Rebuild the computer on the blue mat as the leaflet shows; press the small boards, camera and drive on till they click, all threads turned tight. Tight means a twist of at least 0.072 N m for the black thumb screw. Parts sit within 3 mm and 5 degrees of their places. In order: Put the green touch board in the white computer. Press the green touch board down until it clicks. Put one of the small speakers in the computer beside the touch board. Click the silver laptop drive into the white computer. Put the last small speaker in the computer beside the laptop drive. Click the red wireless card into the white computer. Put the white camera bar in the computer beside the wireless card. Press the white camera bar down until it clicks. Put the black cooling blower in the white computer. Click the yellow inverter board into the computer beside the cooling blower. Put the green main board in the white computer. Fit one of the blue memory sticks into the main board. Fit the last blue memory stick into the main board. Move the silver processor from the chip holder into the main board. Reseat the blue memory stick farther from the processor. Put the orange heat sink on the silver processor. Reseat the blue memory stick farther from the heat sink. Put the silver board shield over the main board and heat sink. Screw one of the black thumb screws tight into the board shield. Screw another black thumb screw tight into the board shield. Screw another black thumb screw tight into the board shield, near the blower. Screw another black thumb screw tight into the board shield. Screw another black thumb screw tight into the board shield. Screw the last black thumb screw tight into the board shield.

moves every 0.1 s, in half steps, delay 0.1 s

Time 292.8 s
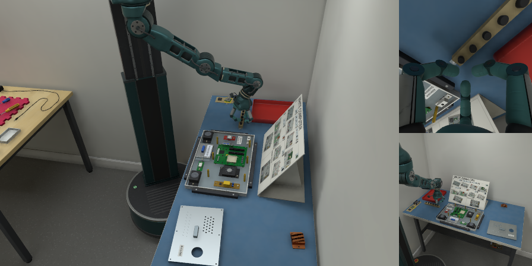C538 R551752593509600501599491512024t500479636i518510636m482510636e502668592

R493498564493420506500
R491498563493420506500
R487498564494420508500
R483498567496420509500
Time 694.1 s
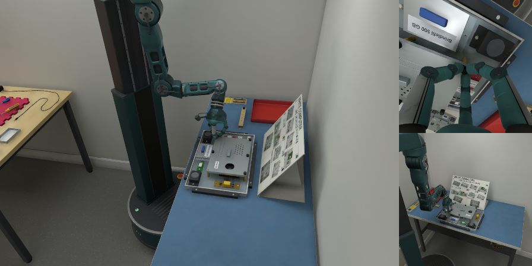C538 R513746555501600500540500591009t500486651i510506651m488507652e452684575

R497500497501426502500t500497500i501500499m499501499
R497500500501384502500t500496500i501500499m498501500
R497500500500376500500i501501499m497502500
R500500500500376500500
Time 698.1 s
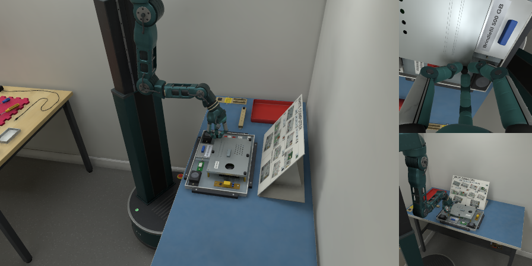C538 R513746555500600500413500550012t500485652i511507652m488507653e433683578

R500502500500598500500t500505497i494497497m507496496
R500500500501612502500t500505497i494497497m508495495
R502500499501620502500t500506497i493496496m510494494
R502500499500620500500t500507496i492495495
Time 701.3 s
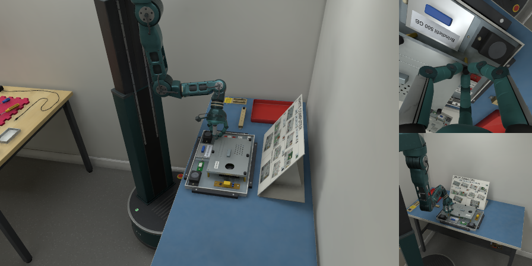C538 R513746555500600500514500599013t500485651i512507651m487508652e451684575

R498500501500374500500m497502500
R500500500500380497500t500499500
R503500500500392497500m499500499
R503500500500402497500t500498501i503502502m499500500
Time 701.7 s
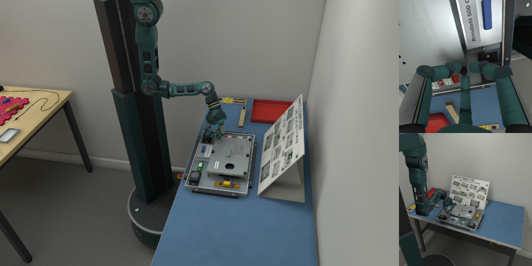C538 R513746555499600500436499577018t500483651i514508650m483510652e438684576

R503500500500424497500t500502501i500500502m503498501
R502500499500454497500m502499501
R503500500500478497500t500503501i497498501m503498501
Rt500504501i496498500m504497500
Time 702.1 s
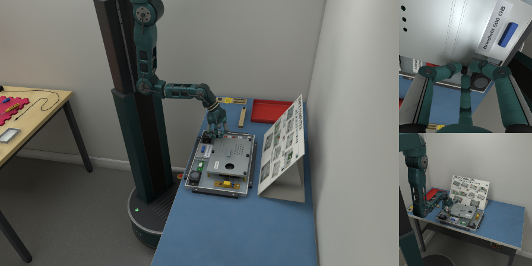C538 R513746555499600500408500540016t500484652i514508652m485509652e434683578

R500500500t500502499i496498498m504498498
Rt500506497i490494494m509495495
Rt500510494i485491491m513492492
Ri488493493m511493494
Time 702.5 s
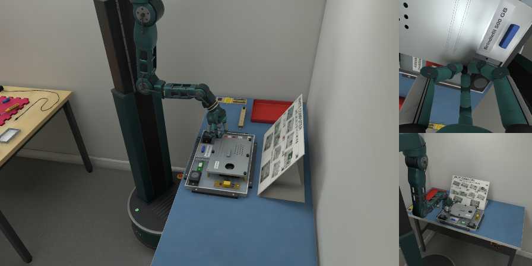C538 R513746555500600500408500539009t500486652i510506651m488507651e433683579

R500500500500502500500t500510495i490494494m512493493
R501500502500508500500t500512494i488493492m515491491
R501500502500522500500i487492491m515491490
R501500502500550500500t500512493m515491490
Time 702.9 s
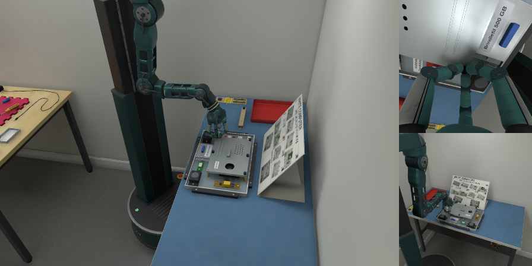C538 R513746555500600500409500542007t500487651i509505650m489506651e433683578

R501500502500576500500
R501500502500596500500t500513493i486491491m516490490
R501500502500612500500t500515492i483490489m518489488
R503500500500622500500t500509496i491494494m510493494
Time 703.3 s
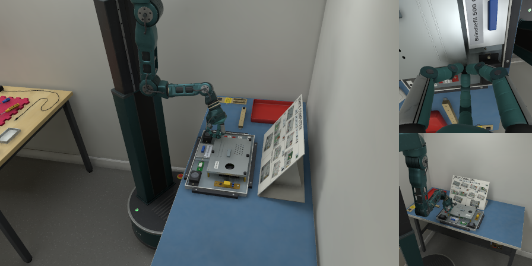C538 R513746555500600500445500584007t500487651i509505650m489506651e437684576

R502500499501626502500t500501500i499500500m501499500
R502498499501582502500t500499500i501500500m499500500
R502500499500490500500t500498500i501501500m499501500
R500500500500412500500t500498499i501501499m499501499
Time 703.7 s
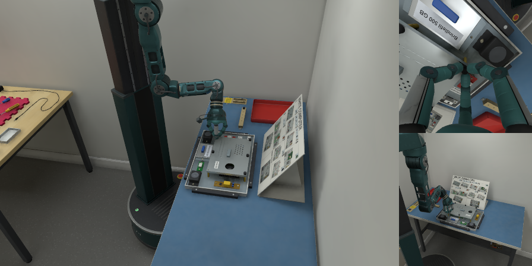C538 R513746555500600500509500600011t500486652i511506651m488507652e449684575

R497500500500378500500t500497499i501501499m498501499
R497500500500380500500t500497500i501501499m498501500
R500500500499394498500t500498500i502501500m498501500
R503500500500406497500t500497502i504502503m497501502
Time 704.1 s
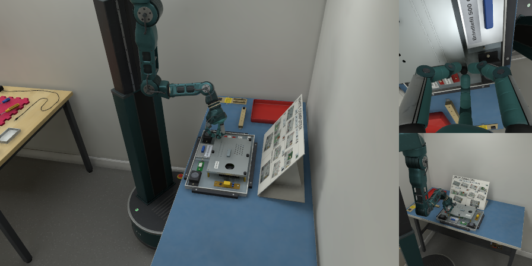C538 R513746555499600500435499576015t500483651i512507650m486508651e438684576

R503500500500436497500t500502502i500500503m502499502
R502500499500476497500m502499501
R499500498500502500500t500504500i496498500m504498500
R499502498500510500500t500502500m503499499
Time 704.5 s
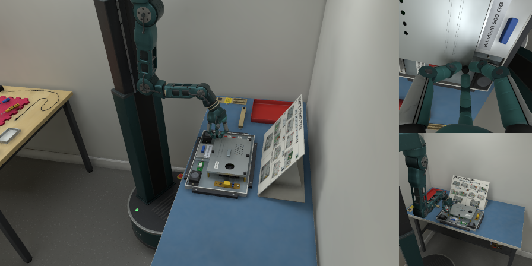C538 R514746555501600500413500549015t500484653i514508653m487508653e434683578

R500502500500508500500t500510496i487493493m513493493
Rt500515492i481489487m520489487
Rt500515492i479488486m520489487
Rt500512494i483490489m515491491
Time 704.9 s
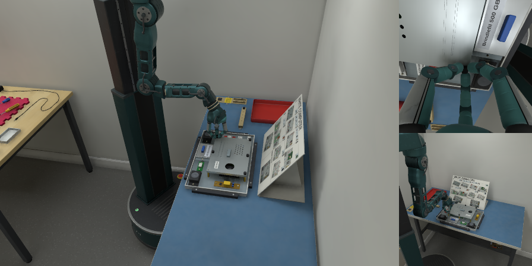C538 R513746555500600500415500553008t500487652i511506652m490506651e434683578

Rt500514492i481489487m517490489
R502500499500506500500t500518489i476486482m522488484
R502500499502516499500t500519489i475485481m523487483
R502500499502526499500
R500500500500534500500i475485481
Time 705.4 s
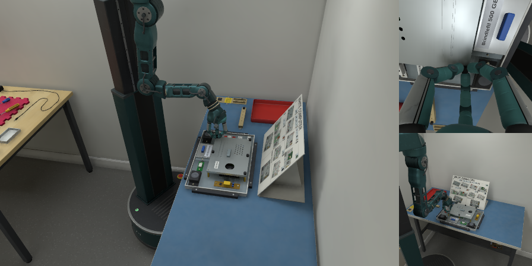C538 R513746555500600500418500557008t500487651i511506652m490505651e434683577

R502500499500540500500
R500500497500546500500
R500500500500484500500 B500500500
Ri477486482
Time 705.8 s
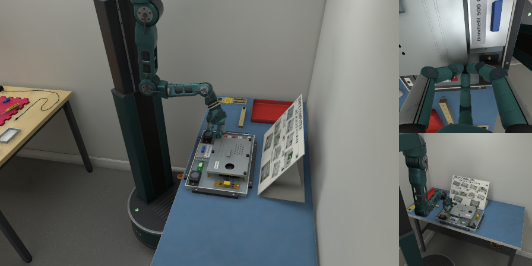C538 R513746555500600501436500577007t500487651i510505651m490506651e437684576

hold
R500500500
hold
R500500500500510500500
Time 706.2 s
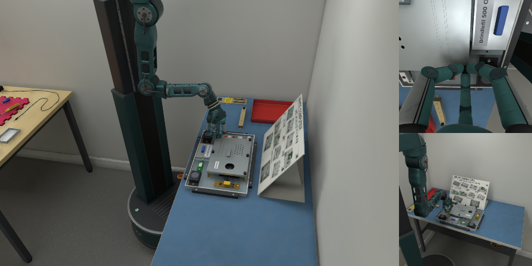C538 R513746555500600500425500566006t500487651i509505651m490506651e435684577

R500500500500526500500
R500500500498536501500
R500500500500540503500i478486483m523486483
R500500500501542502500
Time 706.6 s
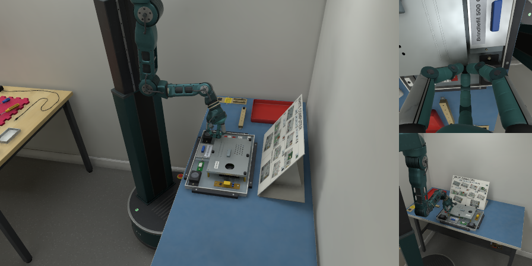C538 R513746555500600500436500576007t500487651i509505651m491505651e436684576

R499500498500542500500
R499500498500542500500
R499500498500542500500t500519489i478486483m522486484
R500500497500532500500t500510495i488492493m512493493
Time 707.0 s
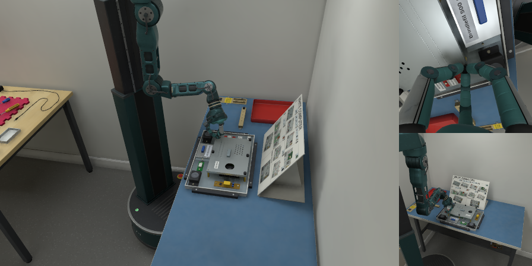C538 R514746555500600500460500592007t500487651i509505651m491505651e441684575

R500498497500518503500t500501500i500500501m501500500
Rt500499500i501500500m499500500
Rt500499499i501501499m499500499
Rt500498499i502501499m499500499
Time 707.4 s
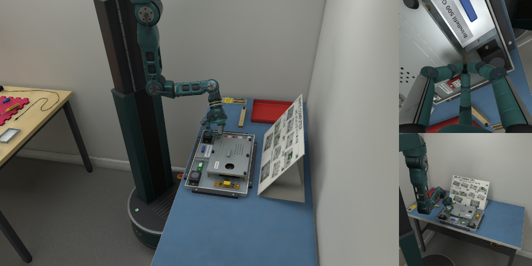C538 R513746555499600500475500597010t500486652i511506652m489507652e444684575

R500500500t500497499i502501499m499501499
Rt500496500i503502500m498501499
Rt500498500m498501499
hold
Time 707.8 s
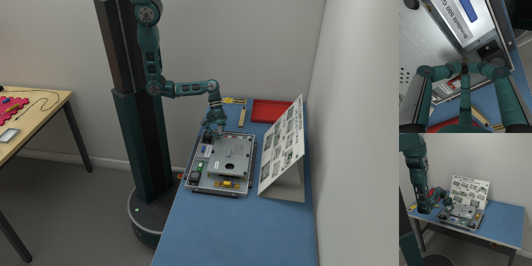C538 R513746555499600500475500597015t500483651i513507651m487508651e444684575

Rt500499501i503502501m497502501
hold
hold
R500486500t500499501
R500474500i501501500
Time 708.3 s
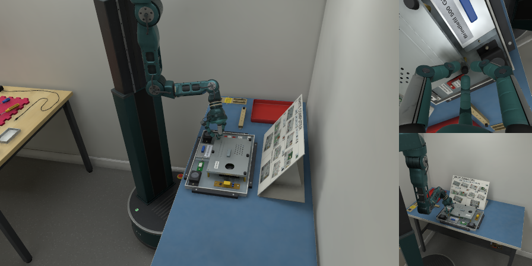C538 R513746555499600500475500597022t500481652i516509652m484509652e444684575

R500478500m499501501
hold
hold
hold
R509490514502492499500t500501500i499500500m501500500
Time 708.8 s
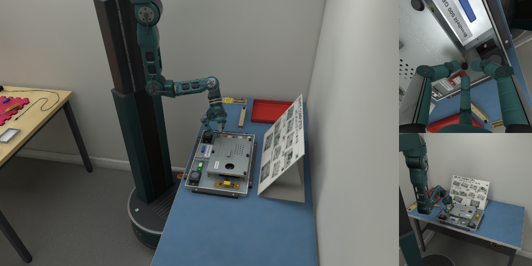C538 R513742555499600500475500597024t500480653i517510652m483510653e443684575

R517482530502482499500
R529484554500470500500
R539494572500460500500
R550502589500448500500
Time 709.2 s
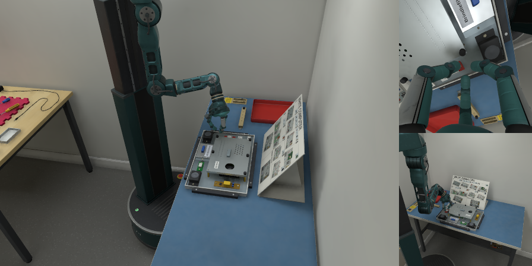C538 R518740563500600500460500592022t500481653i517510652m483510653e444684575

R557504601502440499500
R562506610502436499500
R562508612502436499500
R562510612502436499500
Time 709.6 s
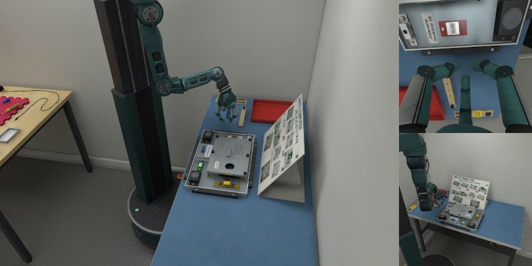C538 R529741584500600499426500567022t500481653i517510652m483510653e452684576

R562510612502436499500
R563512611502436499500
R563512611503436500500
R559514607503438500500
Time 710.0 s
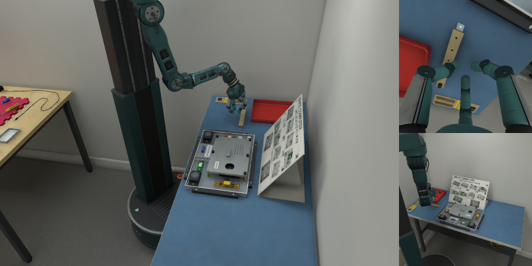C538 R542743607500600499404500528022t500481653i517510652m483510653e464682582

R557514601502442499500
R549516584502450499500
R539518566502460499500
R524526542502474499500
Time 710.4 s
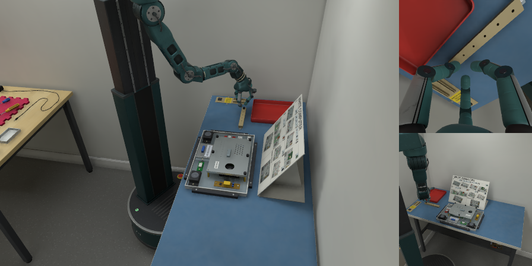C538 R553746626499600499401499489022t500481653i517510652m483510653e477677592

R513530523503486497500
R505522509
hold
hold
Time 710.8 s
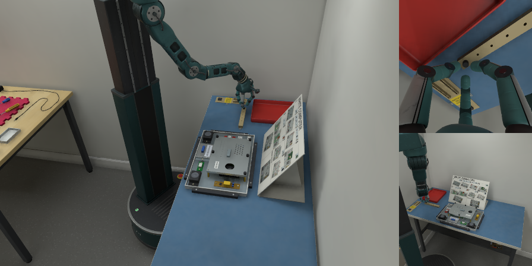C538 R555751631500600500402500480022t500481653i517510652m483510653e483674595

hold
R502508496
R501516494500502503500
R501518494
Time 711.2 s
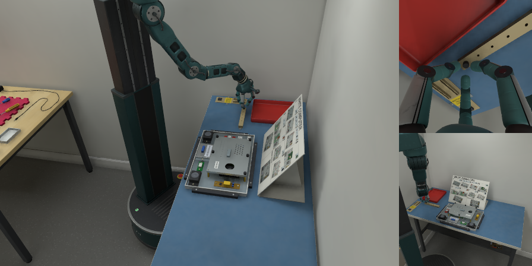C538 R555752630500600500402500480022t500481653i517510652m483510653e483674595

R502516499500500500500t500503500i498499500m503499500
R500512500t500506500i496498500m504497500
R500510500m505497500
Rt500506500i496498500m505497500
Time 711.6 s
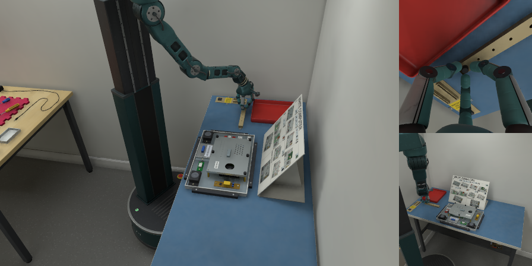C538 R555755630500600500402500481016t500485653i515508652m486508653e485673596

Ri496498500m505497500
Rt500501499i496498500m501499499
Rt500504498i497499499m504498498
Rt500507496i494496496m508496495
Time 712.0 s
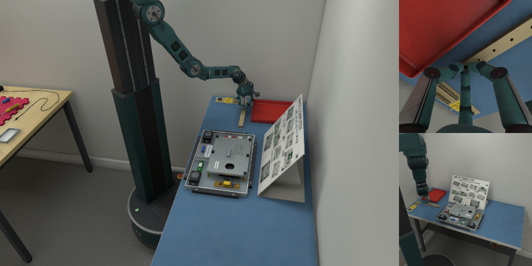C538 R555756630500600500402500481010t500487653i512507653m488507653e485673596

Rt500510495i490494493m512493493
hold
hold
R500482500i491495495
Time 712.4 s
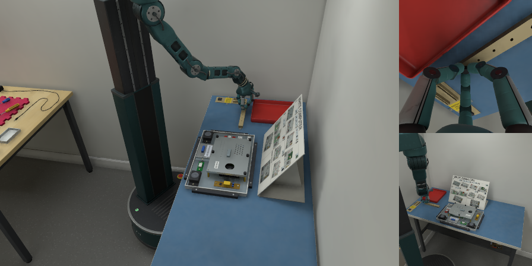C538 R555756630500600500402500481008t500488652i511506652m489506652e485673596

R499466498
R494458487500504500500
R488464473500508500500
R481472448500516500500
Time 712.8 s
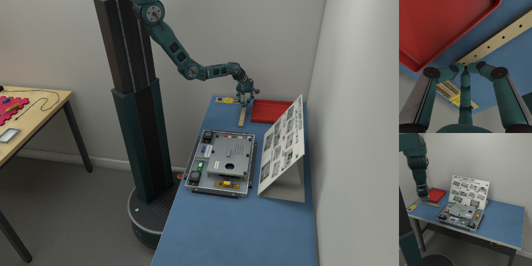C538 R555749628500600500402500483008t500489652i511506652m489506652e482674595

R473480429498522501500
R465484410498526501500
R461484400500530500500
R459488394500532500500
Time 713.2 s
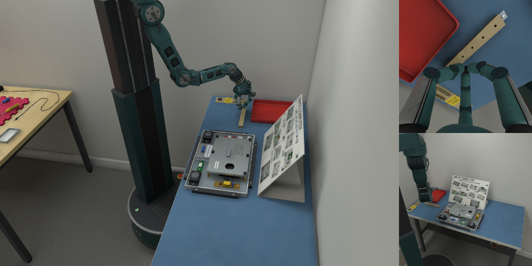C538 R549745613500600500400500498008t500489652i511507652m489506652e473680587

R459488394498532501500
R458488395498532501500
R458490395498532501500
R458492395498532501500
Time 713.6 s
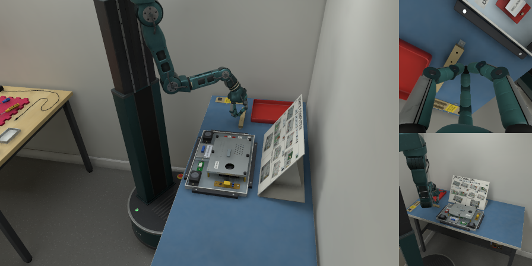C538 R540742591500600501402500521008t500489652i511507652m489506652e461683579

R459490394498532501500
R458490395498530501500
R458490395498530501500
R458490395497532500500
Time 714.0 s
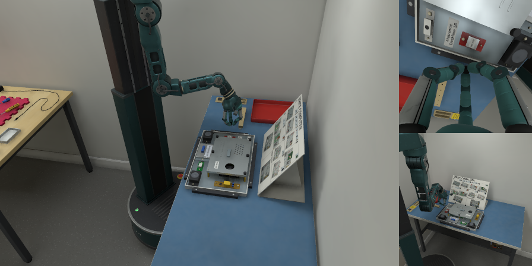C538 R532740570500600501409499542008t500489652i511507652m489506652e451684575

R458490395497532500500
R456494396498532501500
R458494395498532501500
R458494395498532501500
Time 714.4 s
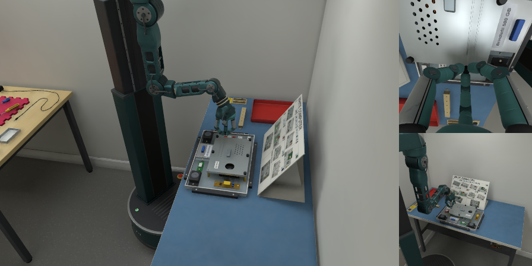C538 R522738548500600501421499562008t500489652i511507652m489506652e445684575

R456494394497532500500
R456496394497532500500
R456496394498532501500t500508497i489494494
R456498394498532501500
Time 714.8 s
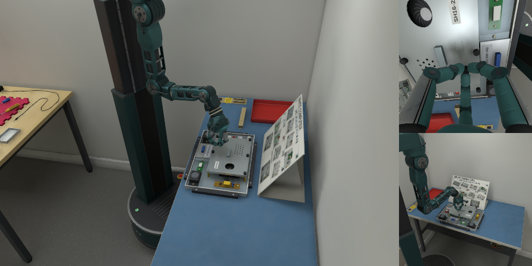C538 R513737527500600501437500578008t500489652i511507652m489506652e446684576

R458498395498532501500
R460502404498530501500
R464502413498526501500
R472510432498520501500
